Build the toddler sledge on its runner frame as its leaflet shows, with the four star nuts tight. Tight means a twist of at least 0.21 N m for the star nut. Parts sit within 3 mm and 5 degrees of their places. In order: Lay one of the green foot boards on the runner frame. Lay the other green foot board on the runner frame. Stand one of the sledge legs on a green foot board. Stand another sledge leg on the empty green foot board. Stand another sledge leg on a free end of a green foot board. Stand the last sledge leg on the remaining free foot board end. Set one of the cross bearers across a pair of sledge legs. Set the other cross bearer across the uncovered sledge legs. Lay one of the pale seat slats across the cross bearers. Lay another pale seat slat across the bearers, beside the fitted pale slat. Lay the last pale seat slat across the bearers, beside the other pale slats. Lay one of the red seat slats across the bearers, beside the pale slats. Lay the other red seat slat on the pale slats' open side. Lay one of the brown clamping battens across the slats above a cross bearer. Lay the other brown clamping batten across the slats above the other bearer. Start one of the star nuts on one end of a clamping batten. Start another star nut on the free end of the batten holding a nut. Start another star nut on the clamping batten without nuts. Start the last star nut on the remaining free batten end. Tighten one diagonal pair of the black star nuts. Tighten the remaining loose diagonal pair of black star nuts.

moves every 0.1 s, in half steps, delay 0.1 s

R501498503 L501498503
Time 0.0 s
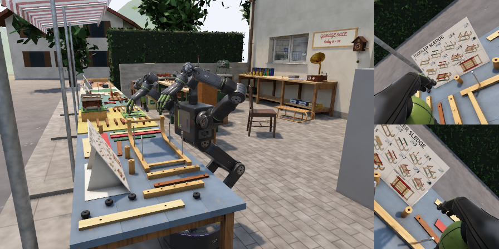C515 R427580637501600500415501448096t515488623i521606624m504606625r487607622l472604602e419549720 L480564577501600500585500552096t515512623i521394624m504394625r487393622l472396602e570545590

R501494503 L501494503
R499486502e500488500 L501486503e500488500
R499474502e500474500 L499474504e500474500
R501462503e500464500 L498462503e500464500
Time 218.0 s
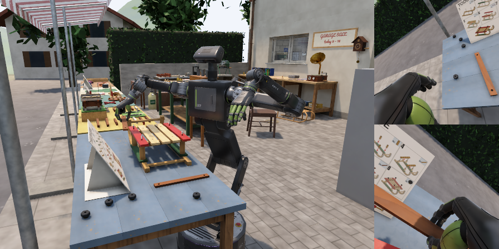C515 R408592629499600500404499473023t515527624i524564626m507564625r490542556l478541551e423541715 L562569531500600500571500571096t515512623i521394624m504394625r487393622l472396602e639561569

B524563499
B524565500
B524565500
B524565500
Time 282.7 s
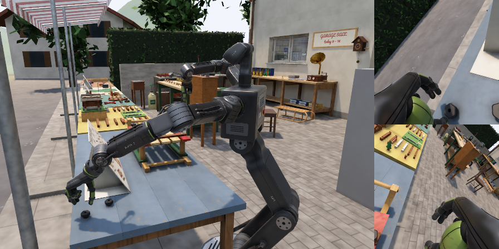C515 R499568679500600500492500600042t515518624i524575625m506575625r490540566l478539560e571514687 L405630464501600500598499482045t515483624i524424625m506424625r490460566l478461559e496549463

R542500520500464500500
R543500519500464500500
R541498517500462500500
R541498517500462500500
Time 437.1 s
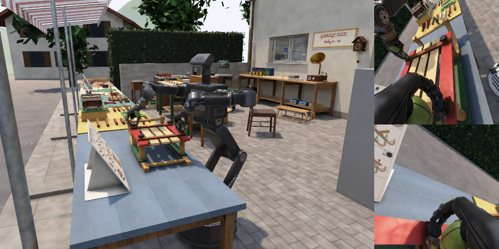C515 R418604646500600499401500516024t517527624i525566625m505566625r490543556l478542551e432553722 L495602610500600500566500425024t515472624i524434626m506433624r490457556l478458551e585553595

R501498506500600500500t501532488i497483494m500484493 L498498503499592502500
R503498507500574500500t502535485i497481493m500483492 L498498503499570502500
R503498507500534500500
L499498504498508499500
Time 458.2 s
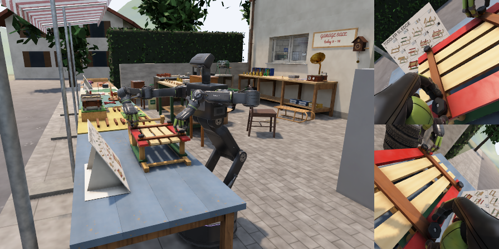C515 R418604646500600500558500418039t515520624i524574626m506574625r490541566l478539560e426565734 L495602610500600501585500553040t515481624i523426625m506426626r490459566l479461560e591553597

R499498504500470500500 L499496502499398497500
R501498503500470500500 L498498503499396497500e382458497
R502498504500470500500 L499500504499394497500
R502496504500478500500 L501498503499420497500
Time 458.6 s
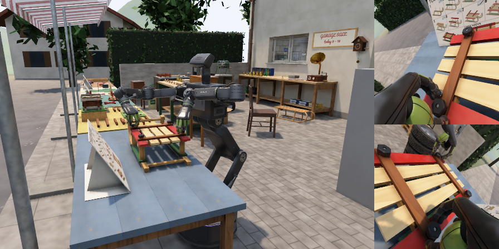C515 R417604646500600500574500433039t515520624i524574626m506574625r490541566l478539560e429565726 L494602610499600500526500597040t515481624i523426625m506426626r490459566l479461560e570546594

R502496504500490500500 L502498504499464497500
hold
hold
hold
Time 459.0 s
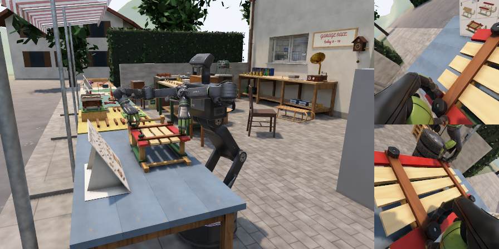C515 R418604646501600500579499439039t515520624i524574626m506574625r490541566l478539560e431564723 L495602610500600500500500600040t515481624i523426625m506426626r490459566l479461560e559543595

hold
R499500502t500505500i500495500m500495500 Lt500495500i500505500m500506500
R499500502 L501500503
Ri500494500m500495500 L502500504500502500500i500505500m500506500
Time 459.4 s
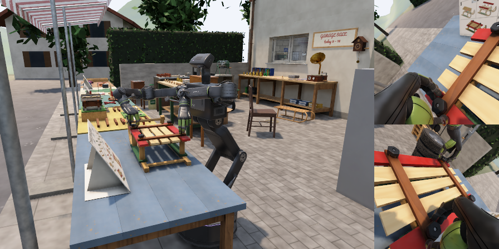C515 R417604646501600500579500439035t515522624i524571626m506572625r490541566l478539560e431564723 L495602610500600500500500600035t515478624i523429625m506429626r490459566l479461560e559543595

Rt500504500i500494500m500495500 L502498504500504500500t500497500i500505500m500506500
Rt500504500i500497500m500495500 Lt499497500i500505500m500501499
Rt500499500i500500499m500495500 L501498503500502500500t499496500i501500500
Rt501507499i499495499m500497499 L501498503500502500500t501488497i499506498m500508497r500500499l500500499
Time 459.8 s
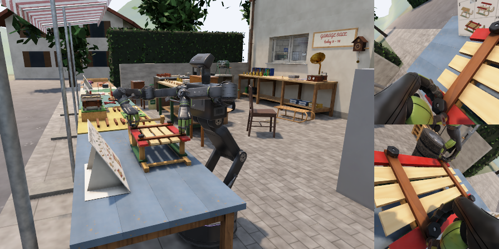C515 R417604646501600500579500439028t515524625i524568626m506567626r490541566l478539560e431564722 L495602610500600500502500600029t515475624i524432626m506432626r490459566l479461560e560544595

Rt502522494i498487497m500491496r500500498l501500498 L501498503500504500500t502475492i498513496m500515495r500500497l500500497
R499500504500502500500t503528491i498484496m499488494r500500497 L501496503500514500500t502475492i498514496m500515495
R501498506500504500500l501501497 L501496503500520500500t502474491i498514496m499515494r500500497l501500497
R502498504t502527491i498484495m499487495r500500497 L501496503499514502500t502474491r500500497l501499498
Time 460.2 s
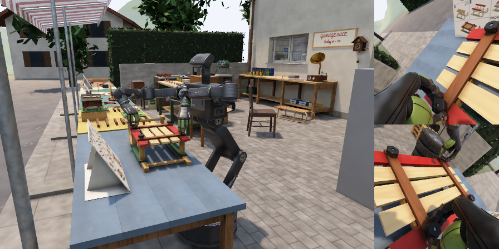C515 R417604646501600500578500438024t515527624i524566626m506565625r490541564l479539558e431564722 L495602610500600500509500600025t516473624i524434625m506434625r490459563l479461557e561544595

Rm500487495r500500497l501501498 Lt502473490m500515494l501499498
Rt503528490i497483495l500500498 L499496504500502500500t501472490i498514496r500500497l500500498
Rr500500497l500500498 Li498515495m500515494l500500498
Rt503529489l500500498 Lt501470488i498516494m499516493r500499497l500500498
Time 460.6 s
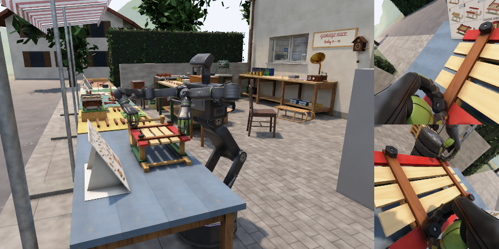C515 R417604646501600500578500437024t515526624i524566626m506565625r490540561l479540555e431564723 L495602610500600500514500599025t517473624i524434625m506434625r490459560l479460554e563544595

Rt503530488i498483494m500486494r500501497l500501498 Lt501467486i498518494m499518493l500499498
Rt503531488i498482494l500501498 Lt502466486m500518492r499499498
R501498506r500501498l500501498 Lt502466485i497518494m500519492r499499498l500499499
R503498507t504535486i496481493m499484493r500501498 Lt502465485l500499499
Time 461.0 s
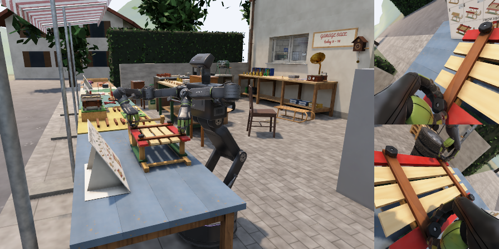C515 R417604646501600500578500437024t515527624i525565626m506565625r490541558l478541552e431564723 L495602610500600500514500599024t517473624i524434625m505434625r490458557l479459552e563544595

Rt505537484i496479492m499483492l500501499
Rr499501499
hold
hold
R502498504499526502500e485500533 L501496503500528500500e530500498
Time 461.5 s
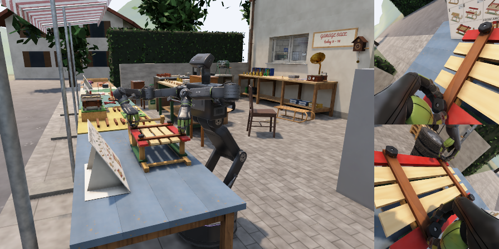C515 R417604646501600500578500437023t514527624i525565626m505565625r490542556l478542551e431564724 L495602610500600500514500599024t516473624i523434625m505434625r490458556l478458551e563544595

R501498506499556502500 L501498503499558502500
R501498506500578500500 L501498503499578502500
R499498504498588499500 L501498503500590500500
R499498504498590499500e483478566 L501498503499592502500t501465485m501518492r500499500
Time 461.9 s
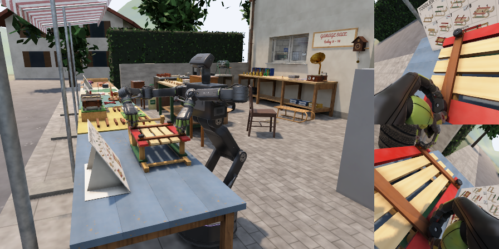C515 R418604646500600501544501410023t511527624i525564625m506566625r490542556l478542551e426565735 L495602610501600500555499583024t517473624i523434625m505435625r490458556l478458551e574547594

R499498504498588499500t511536484m500482492r500501500 L501498503501590503500
R499498504498586499500 L501498503501588503500
R499498504500584500500 L501496503499588502500
R499498504500582500500t514536485m498480492e503488492 L499496504499586502500t499465485
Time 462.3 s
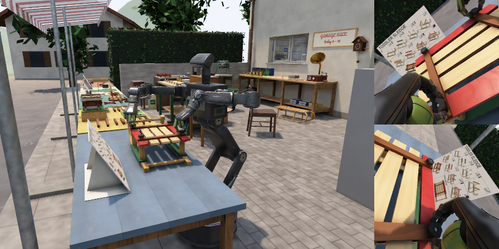C515 R418604646501600500482500402022t509528623i526564625m507567625r490543556l478542551e423559746 L495603610501600501595499531024t517473624i523434625m506435625r490457556l478458551e591555597

R501498503499584502500 L499498504499586502500e506500502
R499498504500584500500 L501496503498586503500
R499498504500586500500t515536484i495480492m500480491 L501496503499588502500
R499498504502582501500 L499496504499584502500
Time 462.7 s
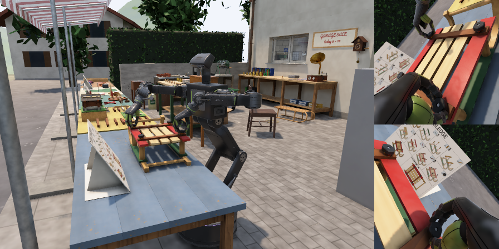C515 R418604646501600499429500429022t509528623i526564625m505566625r490543556l478542551e424556742 L495603610501600500595499469024t519473624i523434625m506435625r490457556l478458551e593556597

R499498504502554501500t517536484 L499496504501554503500t495465485i498519493m500517493
hold
Rt520536484
Lt491465484m500515493
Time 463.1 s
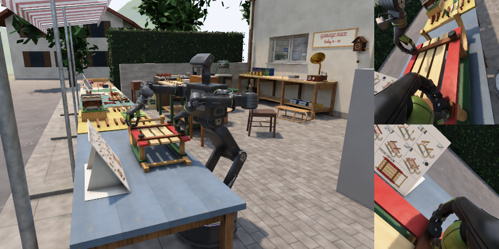C515 R418604646500600499411500454022t508528623i526564625m508567625r490543556l478542551e426555735 L495603610500600500581500441023t522473624i523434625m506436625r490457556l478458551e588556595

Rt516528490i496484495m498484494 Lt497474490i499515495m500511495
Rt505510498i498495499m499494498 Lt497490498i500505499m500504499
Rt499499500i500501500m500501500 Lt500501500i500499500m500499500
Rt499497500i499503500m500503500 Lt499503500i499497500m500497500
Rt500495500i500505500m500504500 Lt499504500i499495500m500495500
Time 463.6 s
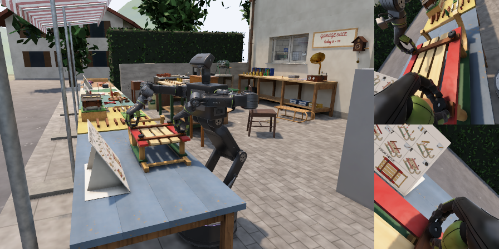C515 R418604646500600500411500454024t507527623i527565626m508568626r490543556l478542551e426555735 L495603610500600500581500441025t522474624i524433626m505436626r490457556l478458551e588556595

Rt504483500i498516499m500516499r500498503l501498502 Lt496516500i500483500m501482499r500501502l500501501
Rt506483501i499521499m499516500r500497504l500499503 Lt494518500i501485500m501479499r500502506l501502505
Rt506488501i497514500m499510500r500498506l501498505 Lt495512500m501486500r500501504l500501504
Ri498504500l500499503 Lt497503500m500496500l500501503
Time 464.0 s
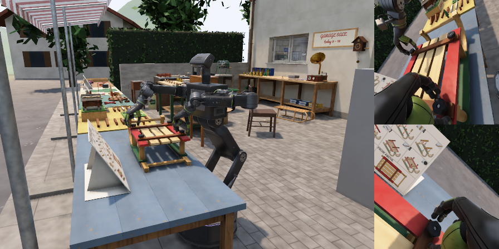C515 R418604646500600500411500455053t511513624i526580625m508582625r490541558l478541553e427555735 L495602610500600500581500441054t519488625i523418626m506419625r490459559l478460553e588556595

Rt502499500l501498503 Lm500501500r500500502l500500502
R501494503r500500502l501499503 L501496503t499499500
R501484503r500500502 L501484503r500500502l501500502
R501468503r500500502 L501468503r500500502
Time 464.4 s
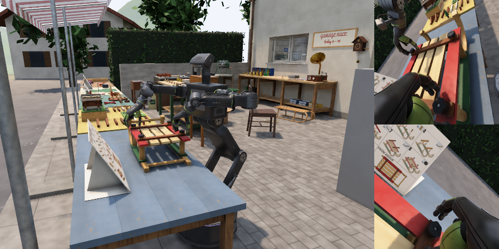C515 R418604646500600500411500454061t514509624i524585625m507584626r490540563l479539557e427555734 L495602610500600500581500441061t516491624i524416625m506415625r490459562l478460557e588556595

R502444504r500500502l500500501 L502444504r500500502l500500502
R503424507e507460500 L504422505r500500502
R503410514e508452505 L509410504
R503404521 L518404505500502500500r500501501l501501501
